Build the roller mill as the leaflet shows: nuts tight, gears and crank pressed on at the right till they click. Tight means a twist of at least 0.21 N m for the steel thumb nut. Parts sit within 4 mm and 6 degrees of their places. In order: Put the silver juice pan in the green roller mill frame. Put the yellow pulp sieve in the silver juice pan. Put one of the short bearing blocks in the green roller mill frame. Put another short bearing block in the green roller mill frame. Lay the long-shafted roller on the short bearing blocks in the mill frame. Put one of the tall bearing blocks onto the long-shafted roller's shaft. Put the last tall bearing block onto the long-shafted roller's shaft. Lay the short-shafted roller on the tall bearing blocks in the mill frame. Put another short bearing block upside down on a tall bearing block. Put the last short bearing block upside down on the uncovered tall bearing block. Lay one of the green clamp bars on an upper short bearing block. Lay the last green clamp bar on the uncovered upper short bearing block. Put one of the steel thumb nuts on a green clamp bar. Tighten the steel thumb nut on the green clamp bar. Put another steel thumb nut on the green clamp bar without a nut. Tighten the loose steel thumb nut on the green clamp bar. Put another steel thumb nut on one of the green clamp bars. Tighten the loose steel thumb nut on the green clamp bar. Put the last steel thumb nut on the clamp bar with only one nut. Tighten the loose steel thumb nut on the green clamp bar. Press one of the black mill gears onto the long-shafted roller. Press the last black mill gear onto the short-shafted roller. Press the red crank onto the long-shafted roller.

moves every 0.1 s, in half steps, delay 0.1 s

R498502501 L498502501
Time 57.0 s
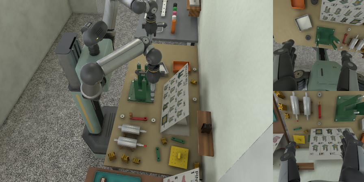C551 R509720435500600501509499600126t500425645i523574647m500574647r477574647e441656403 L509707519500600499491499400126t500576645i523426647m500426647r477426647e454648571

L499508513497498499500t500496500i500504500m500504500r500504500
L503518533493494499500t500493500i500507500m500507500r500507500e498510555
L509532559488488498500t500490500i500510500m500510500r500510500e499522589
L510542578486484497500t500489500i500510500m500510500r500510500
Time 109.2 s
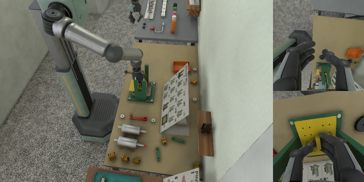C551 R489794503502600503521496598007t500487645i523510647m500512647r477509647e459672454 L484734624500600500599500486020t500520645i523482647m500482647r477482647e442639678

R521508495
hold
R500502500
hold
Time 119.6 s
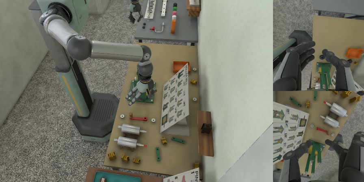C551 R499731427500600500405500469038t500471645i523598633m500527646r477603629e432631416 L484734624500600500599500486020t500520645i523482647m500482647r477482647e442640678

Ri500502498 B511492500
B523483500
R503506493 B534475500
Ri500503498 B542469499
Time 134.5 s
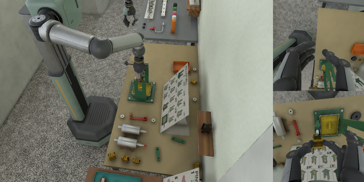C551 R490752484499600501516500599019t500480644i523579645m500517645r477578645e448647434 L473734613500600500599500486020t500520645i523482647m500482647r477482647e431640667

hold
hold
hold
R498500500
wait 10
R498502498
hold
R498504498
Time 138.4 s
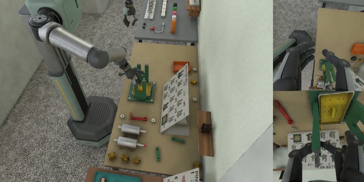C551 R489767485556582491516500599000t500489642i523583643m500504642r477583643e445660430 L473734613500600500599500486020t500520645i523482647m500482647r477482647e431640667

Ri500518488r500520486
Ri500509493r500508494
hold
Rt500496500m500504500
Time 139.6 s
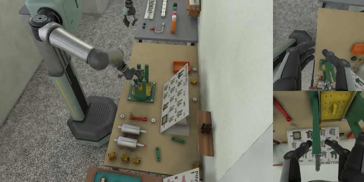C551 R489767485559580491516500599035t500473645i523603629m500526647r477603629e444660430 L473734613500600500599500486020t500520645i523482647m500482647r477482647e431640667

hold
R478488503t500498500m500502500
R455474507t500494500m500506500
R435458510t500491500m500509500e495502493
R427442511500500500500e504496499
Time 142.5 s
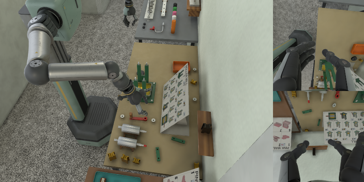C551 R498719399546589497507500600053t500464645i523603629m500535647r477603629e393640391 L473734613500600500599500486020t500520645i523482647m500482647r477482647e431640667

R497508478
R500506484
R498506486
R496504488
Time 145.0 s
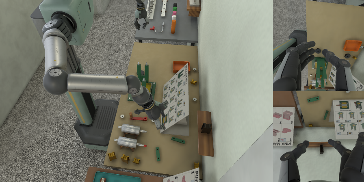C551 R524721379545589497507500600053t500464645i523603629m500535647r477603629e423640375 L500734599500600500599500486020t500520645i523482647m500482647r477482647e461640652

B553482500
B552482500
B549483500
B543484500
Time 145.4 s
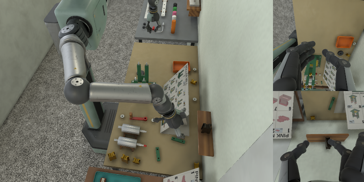C551 R546722368545589497507500600053t500464645i523603629m500535647r477603629e444640364 L522734587500600500599500486020t500520645i523482647m500482647r477482647e482640640

B537487500
B531489500
B523492500
B514495500
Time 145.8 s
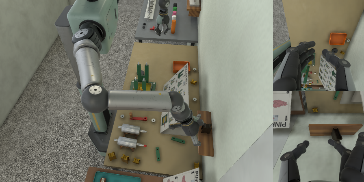C551 R561722360545589497507500600053t500464645i523603629m500535647r477603629e457640357 L536734579500600500599500486020t500520645i523482647m500482647r477482647e495640634

B506498500
hold
hold
R498500500
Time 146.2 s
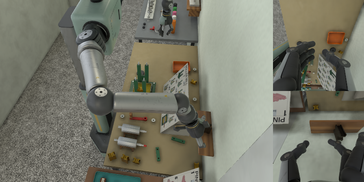C551 R563721359545589497507500600053t500464645i523603629m500535647r477603629e458640356 L538734579500600500599500486020t500520645i523482647m500482647r477482647e497640633

hold
hold
hold
hold
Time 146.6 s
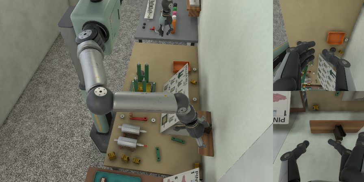C551 R563721359545589497507500600053t500464645i523603629m500535647r477603629e458640356 L539734578500600500599500486020t500520645i523482647m500482647r477482647e497640633

R476508502
R451520499
R429534499
R417546498
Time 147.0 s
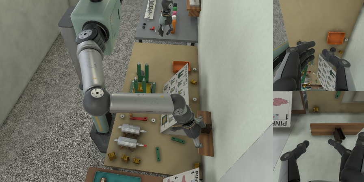C551 R556724359545589497507500600053t500464645i523603629m500535647r477603629e450643354 L539734579500600500599500486020t500520645i523482647m500482647r477482647e497640633

R421568500
R437588499
R462602500500502500500
R484612500
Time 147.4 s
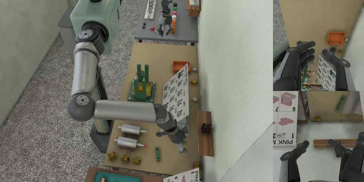C551 R541740358545589496507500600053t500464645i523603629m500535647r477603629e441648353 L538734578500600500599500486020t500520645i523482647m500482647r477482647e497640633

R506612497
R518610497
R530608496
R540604494
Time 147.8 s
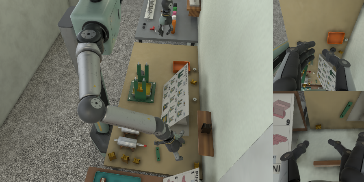C551 R544764358545589496508500600053t500464645i523603629m500535647r477603629e455654356 L539734578500600500599500486020t500520645i523482647m500482647r477482647e497640633

R545596493
R548584495
R542570496e564546537
R534560497500502498500e556542536
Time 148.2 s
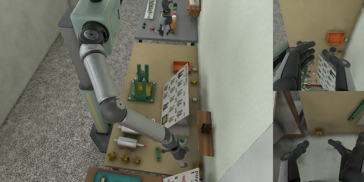C551 R554784356545589497508500600053t500464645i523603629m500535647r477603629e471666363 L539734578500600500599500486020t500520645i523482647m500482647r477482647e497640633

R526546496
R520538499
R516530500
R512524500
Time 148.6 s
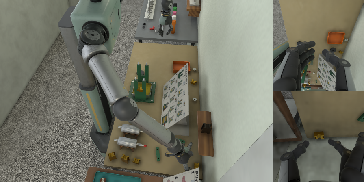C551 R559794355545589496509500600053t500464645i523603629m500535647r477603629e479673369 L539734578500600500599500486020t500520645i523482647m500482647r477482647e497640633

R508520499
R506516499
R504514501
R504512499
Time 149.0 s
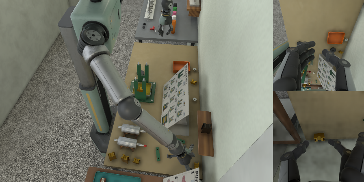C551 R561798355545589496509500600053t500464645i523603629m500535647r477603629e481677372 L539734579500600500599500486020t500520645i523482647m500482647r477482647e497640633

R502508500
hold
hold
hold
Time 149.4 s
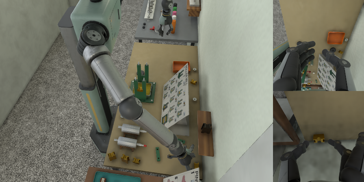C551 R562800355545589496509500600053t500464645i523603629m500535647r477603629e481678373 L539734578500600500599500486020t500520645i523482647m500482647r477482647e497640633

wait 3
R510506500
R522512501500498500500
R527518502
R523520503500498500500
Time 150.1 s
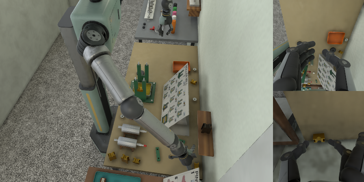C551 R565801355545589496508500600053t500464645i523603629m500535647r477603629e485682378 L539734578500600500599500486020t500520645i523482647m500482647r477482647e497640633

R518522501
R516524500
R512528500
R510526500
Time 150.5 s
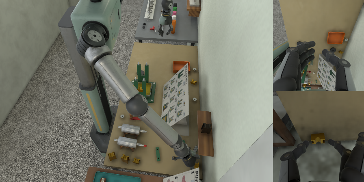C551 R569806355545589497507500600053t500464645i523603629m500535647r477603629e489691387 L539734578500600500599500486020t500520645i523482647m500482647r477482647e497640633

R506516501
hold
hold
hold
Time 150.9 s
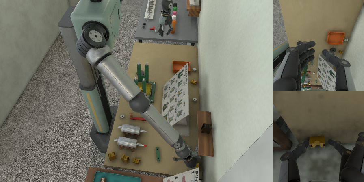C551 R571809355545589497507500600053t500464645i523603629m500535647r477603629e490695392 L539734579500600500599500486020t500520645i523482647m500482647r477482647e497640633

hold
R500500498
hold
hold
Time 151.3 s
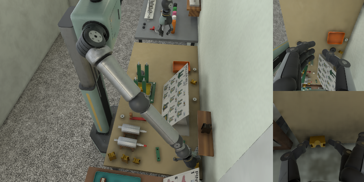C551 R571809355545589497508500600053t500464645i523603629m500535647r477603629e490695393 L539734579500600500599500486020t500520645i523482647m500482647r477482647e497640633

R498500500
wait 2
Rt500504500m500497500
Rt500507500m500493500
Rt500510500m500490500
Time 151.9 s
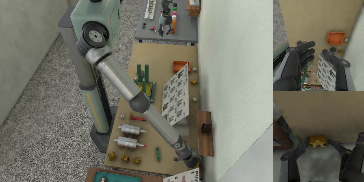C551 R571809355545589497508500600049t500466645i523603629m500532647r477603629e490695393 L539734579500600500599500486020t500520645i523482647m500482647r477482647e497640633

Rt500512500m500488500
Rt500512500m500488500
Rt500503499i500499501m500496499
Rt500506498i500494505m500492497r500496503
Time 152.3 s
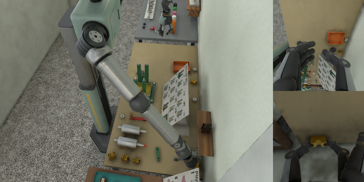C551 R571809355545589497508500600027t500476645i523602629m500521647r477603629e490695393 L539734579500600500599500486020t500520645i523482647m500482647r477482647e497640633

Rm500492497r500493506
Rt500506499i500494505m500492498
Ri500494505r500494505
Ri500494505r500494505
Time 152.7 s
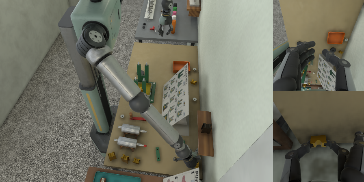C551 R571809355545589497508500600026t500477645i523596635m500521646r477596635e490695393 L539734579500600500599500486020t500520645i523482647m500482647r477482647e497640633

Ri500493505r500496503
Ri500497502m500492498
R490502501
R474502504i500499501r500499501
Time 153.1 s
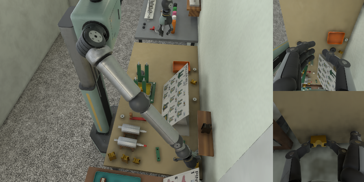C551 R570809355545589497508500600026t500478645i523590639m500521646r477592638e490694391 L539734579500600500599500486020t500520645i523482647m500482647r477482647e497640633

R462502504
R456502507
R459500508i500501499
R459502508
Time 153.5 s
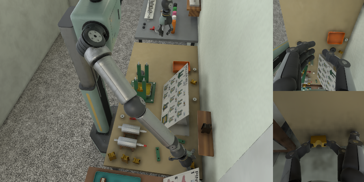C551 R562809356545589496508500600026t500478645i523589640m500521646r477591639e484687380 L539734578500600500599500486020t500520645i523482647m500482647r477482647e497640633

R460502506
R460502506
R458502506e480482477
R458502506
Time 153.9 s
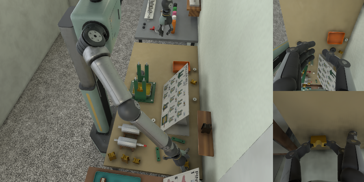C551 R554809358545589496508500600026t500478645i523587641m500521646r477590639e478684374 L539734579500600500599500486020t500520645i523482647m500482647r477482647e497640633

R460502506
R463502508
R460502506
R460502506
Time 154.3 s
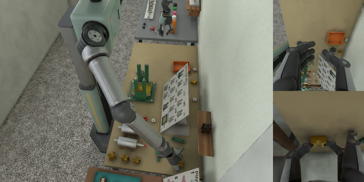C551 R546809359545589497507500600026t500478645i523587641m500521646r477590639e473681370 L539734579500600500599500486020t500520645i523482647m500482647r477482647e497640633

R470502504
R486502502
hold
R498502500
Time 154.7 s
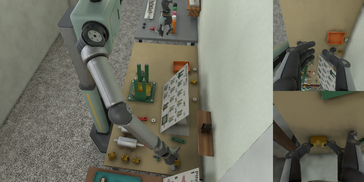C551 R542809360545589497507500600025t500478645i523587641m500521646r477590639e471680368 L539734579500600500599500486020t500520645i523482647m500482647r477482647e497640633

hold
Rt500502499i500502499m500496499
Rt500501500i500501500m500500501
Rt500499500m500501500
hold
Rt500498500m500501499
Ri500502499m500501500
Rt500494500i500503498m500505500r500502499
Rt500490500i500507495m500509500r500506495
